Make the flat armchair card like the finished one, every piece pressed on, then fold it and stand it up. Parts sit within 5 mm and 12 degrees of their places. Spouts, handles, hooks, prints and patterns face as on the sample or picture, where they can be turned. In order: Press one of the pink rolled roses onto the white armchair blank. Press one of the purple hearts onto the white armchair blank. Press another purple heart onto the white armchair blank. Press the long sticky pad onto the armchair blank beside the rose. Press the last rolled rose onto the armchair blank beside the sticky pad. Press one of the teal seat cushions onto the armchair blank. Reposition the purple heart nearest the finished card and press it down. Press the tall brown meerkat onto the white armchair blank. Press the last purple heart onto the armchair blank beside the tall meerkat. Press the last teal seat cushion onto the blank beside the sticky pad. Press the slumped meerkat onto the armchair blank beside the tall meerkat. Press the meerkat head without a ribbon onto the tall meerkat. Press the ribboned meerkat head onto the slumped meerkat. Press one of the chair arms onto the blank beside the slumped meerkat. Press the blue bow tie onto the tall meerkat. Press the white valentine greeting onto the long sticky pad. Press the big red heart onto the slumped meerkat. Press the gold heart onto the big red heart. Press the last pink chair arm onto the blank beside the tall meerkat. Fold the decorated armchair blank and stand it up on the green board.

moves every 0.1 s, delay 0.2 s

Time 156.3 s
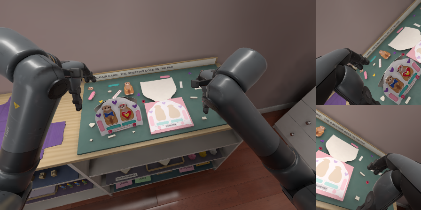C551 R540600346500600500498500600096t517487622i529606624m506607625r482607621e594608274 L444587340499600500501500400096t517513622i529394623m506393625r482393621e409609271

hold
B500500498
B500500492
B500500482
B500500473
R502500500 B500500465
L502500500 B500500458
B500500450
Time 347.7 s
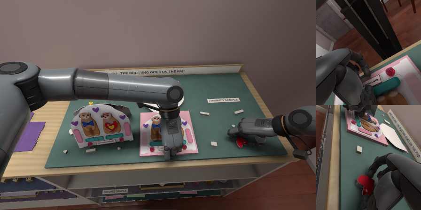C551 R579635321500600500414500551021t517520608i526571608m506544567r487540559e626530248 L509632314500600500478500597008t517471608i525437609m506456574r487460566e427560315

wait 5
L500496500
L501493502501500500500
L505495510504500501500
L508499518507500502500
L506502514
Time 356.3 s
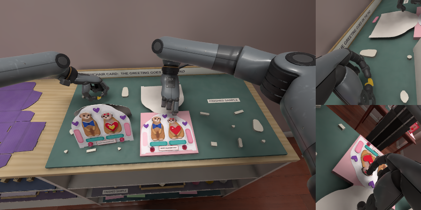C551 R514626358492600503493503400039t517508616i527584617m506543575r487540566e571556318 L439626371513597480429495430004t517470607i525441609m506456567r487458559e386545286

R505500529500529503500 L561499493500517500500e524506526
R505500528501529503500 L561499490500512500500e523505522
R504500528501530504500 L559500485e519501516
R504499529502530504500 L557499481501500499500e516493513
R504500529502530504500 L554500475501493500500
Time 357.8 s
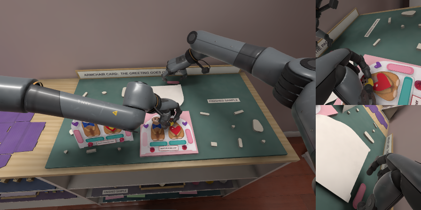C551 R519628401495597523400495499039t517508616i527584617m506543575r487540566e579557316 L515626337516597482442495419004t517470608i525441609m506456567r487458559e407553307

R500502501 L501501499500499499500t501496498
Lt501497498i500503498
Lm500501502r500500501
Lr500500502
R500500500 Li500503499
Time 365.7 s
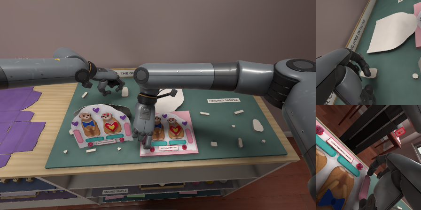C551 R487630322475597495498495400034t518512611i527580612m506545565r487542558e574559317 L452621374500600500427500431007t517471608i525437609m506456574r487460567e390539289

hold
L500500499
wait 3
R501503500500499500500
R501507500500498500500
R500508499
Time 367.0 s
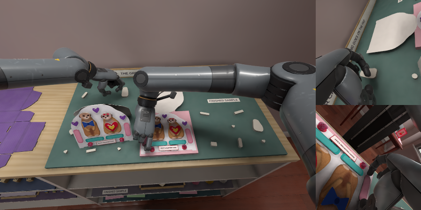C551 R488632322475597495500495400034t518512611i527580612m506545565r487542558e573561317 L452621374500600500427500431007t517471608i525437609m506456574r487460567e389539290

R501496500t500501500i500499500
Rt500499501i500501501
R500497500t500498502i500502502
R500494500t500497503i500503504m500500501r500500501
R500491502t500498503m500499505r500499504
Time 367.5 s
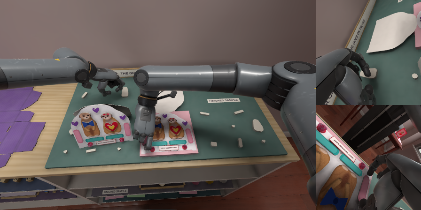C551 R488631322475597495500495400035t518512612i527580612m506545565r487542558e573560317 L452621374500600500427500431007t517471608i525437609m506456574r487460567e390539289

R499493509502500500500m500500506r500498506
R497497518504501500500m500500506r500498506
R496500522504501500500m500500505r500499504e490496503
R497501521504501500500m500500504
R498502512r500500501
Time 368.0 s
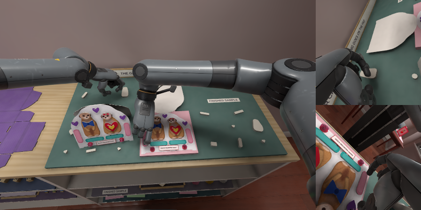C551 R487628327475597498499498400038t517509615i527583616m506544571r487540565e573559317 L452621374500600500427500431007t517471608i525437609m506456574r487460567e389539289

R499504504r500500501
R500506500501500500500m500500501
R501506500
R501504500
hold
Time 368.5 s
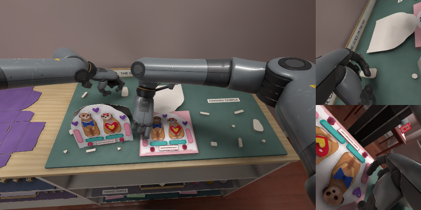C551 R486630332475597502498501400038t517509615i527583616m506544575r487540566e570559318 L452621374500600500427500431007t517471608i525437609m506456574r487460567e389539289

Ri500501501
hold
R501502500 L503500501t500501500i500499500
R501498500 L515501507
R502491500500501500500 L529501515500501500500
R511484498500505499500 L544501523502509501500
R523480494500511497500e529483494 L554501527503519502500
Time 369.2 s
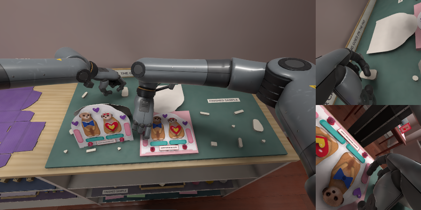C551 R486630332476597502498501400038t517509615i527583616m506544575r487540566e570559318 L455621375500600500427500431008t517471608i525436609m506456574r487460567e391539292

R538484490499519495500e544480487 L559501528503524502500
R551491487497525493500e554481479 L559501529504526502500
R555497486495527492500e554484472 L557506527504525501500
R554499486495527493500e550487468 L552511525504523500500
R555500486495528493500e548486462 L536517518503517500500
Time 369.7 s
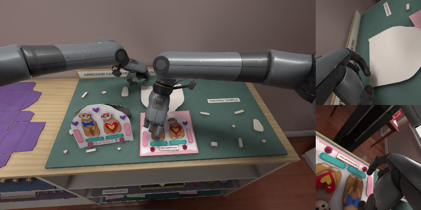C551 R502622328484599506471501404038t517509615i527584616m506544575r487540566e589550312 L483621390498600504409500460009t517472608i526436609m506456574r487460567e413549310

R556500486494528493500e543484458 L518521509502509500500
R556500486493528494500e539485454 L506513504502504500500
R555499487492528495500e533486452
R556500488492527496500e527484451 L499500500
R553500488492526497500
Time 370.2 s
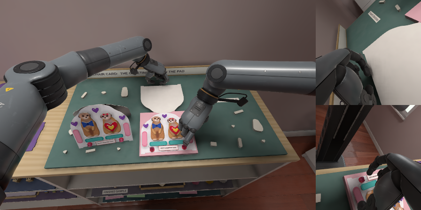C551 R533623320498600500426499432038t517509615i527584616m506544575r487540566e614542290 L499630398499600508401500485009t517472608i526436609m506456574r487460567e437561317

R542500490493520498500
R528501494495513498500
R513501498498506499500
R503500500
R500500500500500499500
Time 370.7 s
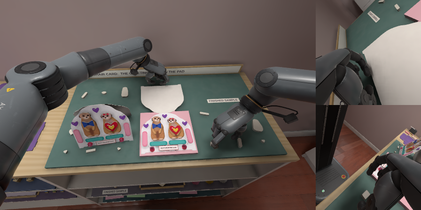C551 R558623315501599487405496468038t517509615i527584616m506544575r487540566e624536268 L499630398499600509401500485009t517472608i526436609m506456574r487460567e436561317

hold
R500500500500500500500
hold
hold
Rt500499500i500502500
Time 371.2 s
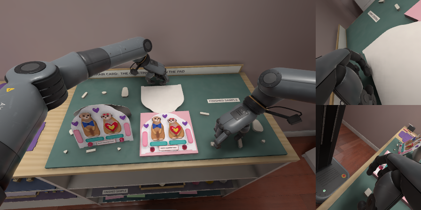C551 R559623315501599486405497470038t517509615i527584616m506544575r487540566e624536267 L499630398499600509401500485009t517472608i526436609m506456574r487460567e437561317

Rt499491504i501512501m500503510r500500505
Rt499475505i503528498m500522531r500507525
Rt499462497i504539492m500562538r497543547
Rt500464489i503531490m500576525r493581536
Rt501476486i502520491m500568502r493583513
Rr495555491
hold
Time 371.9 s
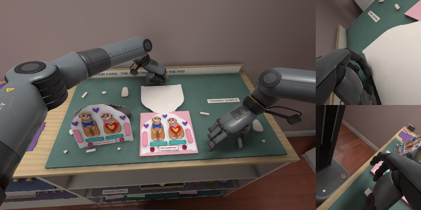C551 R559623315501599486405497470096t516474616i531621611m506594616r485575613e624536267 L499630398499600509401500485009t517472608i526436609m506456574r487460567e437561317

Rr499507496
R499500500
R488498498r500501499
R473497495
R456497493
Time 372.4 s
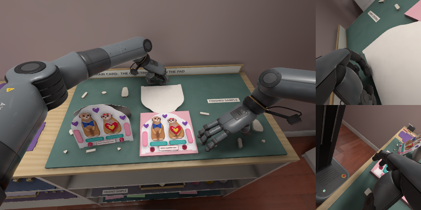C551 R559623315501599486405497470096t517464607i532629607m506631607r479631604e624536267 L499630398499600509401500485009t517472608i526436609m506456574r487460567e437561317

R443498492e490505528
R437500491500501500500
R437502490 L499501501
R440510490 L500501501
R447521491e474518540 L501502500
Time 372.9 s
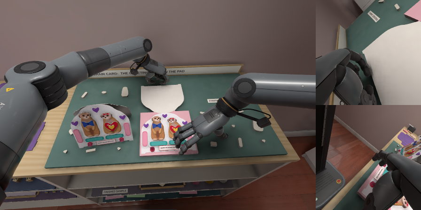C551 R534622311502599486404497471096t517464607i532629607m506631607r480630604e620538280 L499630398499600509401500485009t517472608i526436609m506456574r487460567e437561317

R465527494e479517529
R486526498501500501500e488512515 L500502500
R498517499e497508504 L500503500
R501507499e499504501 L501505499500501500500
L501505499
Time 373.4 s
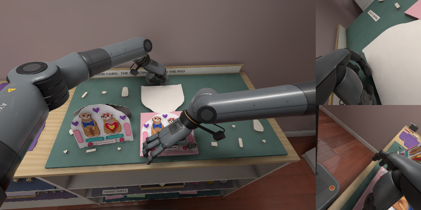C551 R512632307502599486404497471096t517464607i532629607m506631607r480630604e609547296 L500631398499600509401500485009t517472608i526436609m506456574r487460567e438561317

L500504500
L499505500
L499506500
R500500501 Li500499501
L499505500
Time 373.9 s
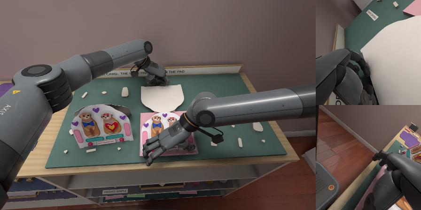C551 R512634307501599486404497471096t517464607i532629607m506631607r480630604e609548297 L500633399499600509401501486009t517472607i526436608m506456574r487460567e439563317

hold
Li500499502
hold
hold
hold
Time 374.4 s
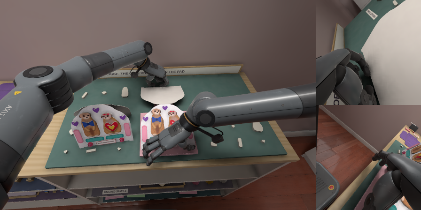C551 R512634307501599486404497471096t517464607i532629607m506631607r480630604e609548297 L499634399500600509401501486009t517472608i526436608m506456574r487460567e439564317

hold
hold
R500500504
R499501509
R499502513 Li500499501
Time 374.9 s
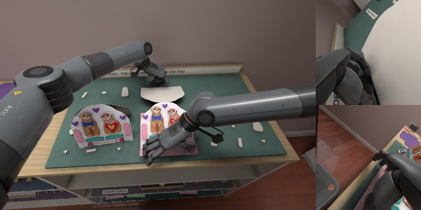C551 R512634307501599486404497471096t517464607i532629607m506631607r480630604e609548297 L499634399499600509401501486009t517472608i525436609m506456574r487460567e439564317

R499502515
R499501516
R499500518t499499499
R499500519
R499500520t498499499
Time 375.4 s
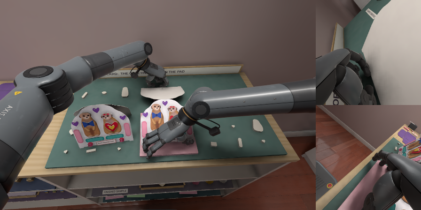C551 R511634314501599486404497471096t518464607i532629607m506631607r480630604e607549299 L499635399499600509401501486009t517472608i526436610m506456574r487460567e439564317

R498500522t498499499
R498501524e492503508 Li500499500
R498500525e491503508
R498500527e488506509
R499501527t498499498e488505509
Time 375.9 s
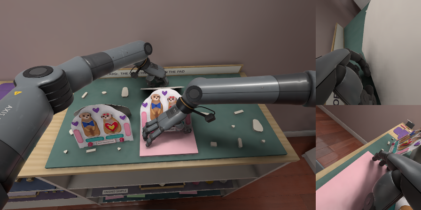C551 R511634325501599486404497471096t518463607i532629607m506631607r480631604e603551303 L499634399499600509401501486009t517472608i526436609m506456574r487460567e439563317

R498501527t498499498
R498501526
R499501524
R499500522r500500501
R499501521
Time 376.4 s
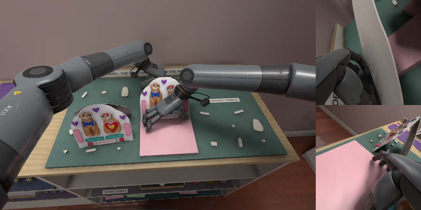C551 R509634340501599486404497471096t517463606i532629607m506631607r479631603e597554307 L499634398499600509401501486009t517472608i526435609m506456574r487460567e439563317

R498501520
R499500518
R499500516e489500506
R499500515 Li500501500
R499500513t500499499
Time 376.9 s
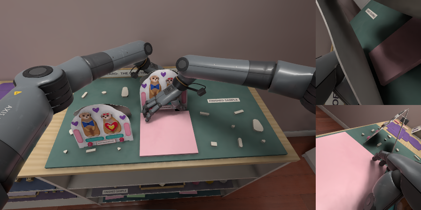C551 R509634351501599486404497471096t516463606i532629607m506631607r479631604e591558310 L499634398499600509401500486009t517472608i526435609m506456574r487460567e439563317

R499500510t501499500
R500500506
Rt501500500
hold
hold
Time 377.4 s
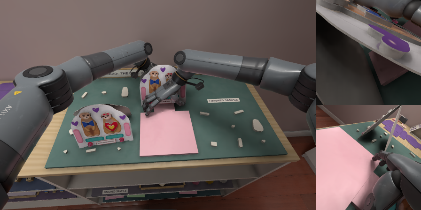C551 R508634357501599487404497471096t516464607i532629607m506631607r479631604e586558313 L499634398499600509401500486009t517472608i526436609m506456574r487460567e439563317

Lt500506500i500494499
Lt500511501i501487499
Lt501513503i502479503
Lt500515508i502479507
Li501483507
Li501486506
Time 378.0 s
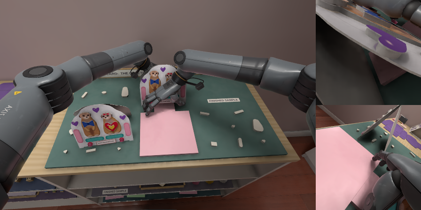C551 R508634357501599487404497471096t517463606i532629607m506631607r479631604e586558313 L499634398499600509401500486028t517483609i527421611m506456574r487460567e439563317

Lt500504502i501490504
Lt500503501i501493503
L501505502t500501500i500496502
L501504504i500498502
L501497505t500499500i500500501
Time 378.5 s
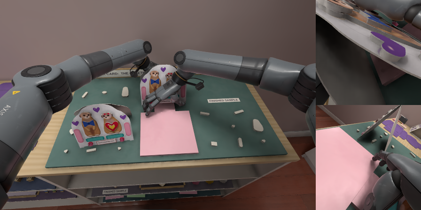C551 R508634357501599487404497471096t517463606i532629607m506631607r479631604e587558313 L499633399500600509401502486043t517492616i528409618m506456574r487460567e439563318

L500484505i500501501
L499468504i499505499
L496455501i499507498
L494451500e487472501
L493452503
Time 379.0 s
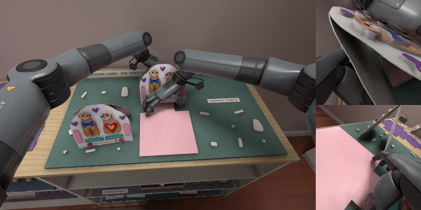C551 R508634357501599486404497471096t517463606i532629607m506631607r479631604e586558312 L499623400499600509401501486041t517491616i528411619m506456574r487460567e438560317

L485455507
L470458510i500501500
L455466504
L446480489e455488486
L446491472e441488476
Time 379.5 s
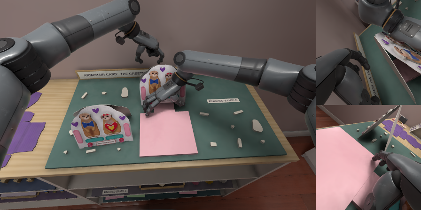C551 R508635357501599486404497471096t517463606i532629607m506631607r479631604e586559312 L489599403500600509401501486038t517491616i527415617m506456574r487460567e432548317

L452496458
L460499448
L466500444499500500500
L474501451
L484501464e476492472
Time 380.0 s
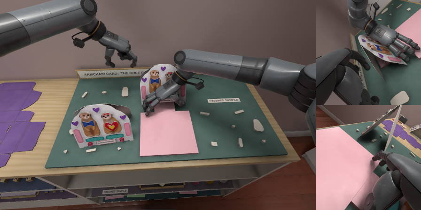C551 R508634357501599486404497471096t517463606i532629607m506631607r479631604e586558313 L463594383499600510401501486038t517491616i527416617m506456574r487460567e402542303

L492501479e487493482
L498501492
L500501498
L501500500499500500500
L500500500
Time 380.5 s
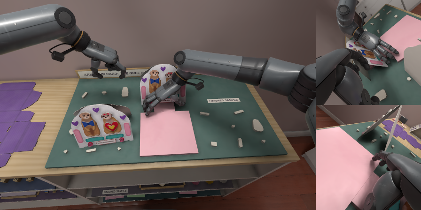C551 R508634357501599486404497471096t517463606i532629607m506631607r479631604e586558313 L457595370499600509401501486038t517491616i527416617m506456574r487460567e389538289

R500500498
R500500494
R501498488
R503494481
R509489474
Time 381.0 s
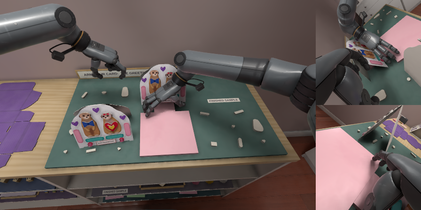C551 R508634355501599486404497471096t517463606i532629607m506631607r479631604e587558312 L457595369499600509401501486038t517491616i527416617m506456574r487460567e389538289

R516485469e527483485
R524481469
R531477471
R538475474
R544477478e531481467
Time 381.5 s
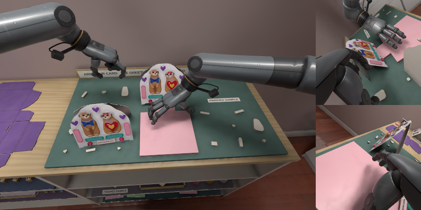C551 R517626341501599487404497471096t517463606i532629607m506631607r479631604e600550305 L457594369499600509401501486038t517491616i527416617m506456574r487460567e389538289

R546479483e527482466
R547481488e523484466
R544486492e517488471
R538490496e511489478
R526494498e507494485
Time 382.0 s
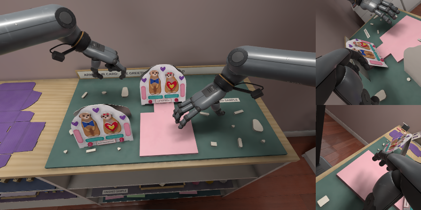C551 R541615331501599487404497471096t517463606i532629607m506631607r479631604e617541286 L457595370499600509401501486038t517491616i527416617m506456574r487460567e389539289

R512497500
hold
hold
hold
hold
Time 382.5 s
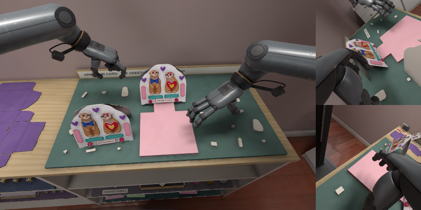C551 R550613330501599486404497471096t517463606i532629607m506631607r479631604e620538279 L457595369499600509401501486038t517491616i527416617m506456574r487460567e389538289

hold
hold
hold
hold
hold
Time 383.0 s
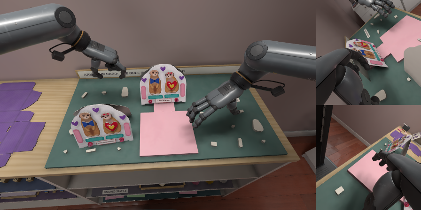C551 R550613330501599486404497471096t517463606i532629607m506631607r479631604e620538279 L457595369499600509401500486038t517491616i527416617m506456574r487460567e389538289

hold
hold
hold
hold
hold
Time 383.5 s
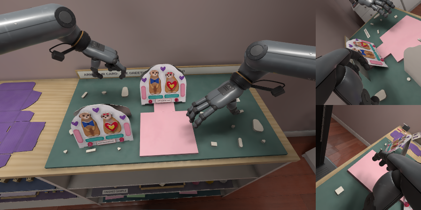C551 R550613330501599486404497471096t517463606i532629607m506631607r479631604e620538279 L457595369499600509401501486038t517491616i527416617m506456574r487460567e389538289

done
